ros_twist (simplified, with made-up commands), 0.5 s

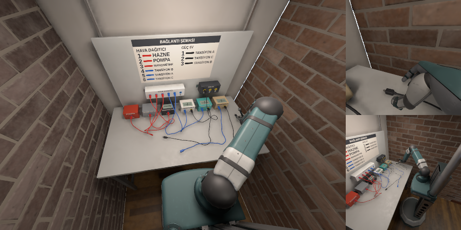R 567 -486 47, 66 2 -75, 4 -100 0, 31, tips 15 15 124, 15 78 125, 6 44 74. Base. Head -7 50. Camera 16 164 811, 64 -8 -77, -12 -99 0

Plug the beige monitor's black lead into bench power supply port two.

twist: {linear: {x: 0.051, y: 0.002, z: -0.057}, angular: {x: 0.00, y: 0.01, z: 0.06}}
gripper: {position: 0.020}
thumb: {thumb_x: 0.000, thumb_y: 0.009, thumb_z: 0.000}
index: {index_x: 0.000, index_y: -0.014, index_z: 0.000}
middle: {middle_x: 0.000, middle_y: 0.000, middle_z: 0.000}
cmd_vel: {linear: {x: 0.000, y: 0.000}, angular: {z: 0.000}}
head: {pan: 0.00, tilt: 0.00}
